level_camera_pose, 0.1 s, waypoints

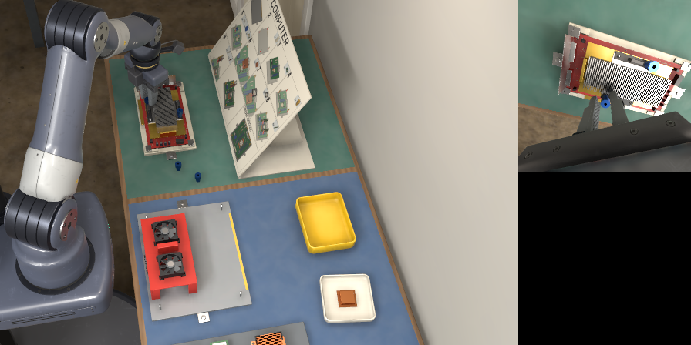R -194 1391 1256, 0 100 0, 71 0 -71, 20. Base. Camera 2269, 5 80 60, 100 -6 0
R452848564500600500571500429020 B500500500

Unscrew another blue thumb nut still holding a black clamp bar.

R451848564500600499584500445011
